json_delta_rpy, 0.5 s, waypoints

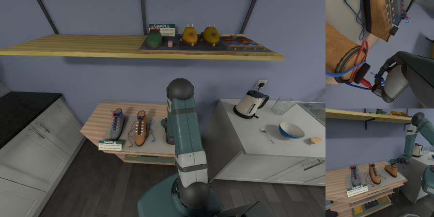R 528 -169 213, 55 -78 -30, 80 59 -7, 1, tips 18 35 106, 19 56 107, 6 46 62. Base. Head -25 44. Camera 15 138 900, 65 -31 -69, -43 -90 0

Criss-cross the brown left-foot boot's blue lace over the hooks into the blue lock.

{"arm": {"position": {"x": 0.4, "y": -0.1, "z": -6.2}, "rotation": {"roll": -0.7, "pitch": -2.7, "yaw": 0.0}, "thumb": {"thumb_x": 0.6, "thumb_y": 6.9, "thumb_z": -2.5}, "index": {"index_x": 1.2, "index_y": -7.7, "index_z": -5.5}, "middle": {"middle_x": 0.0, "middle_y": -0.4, "middle_z": 0.3}}, "base": {"forward": -0.1, "left": 0.0, "turn_left": 0.0}, "head": {"pan": 1.0, "tilt": 0.1}}
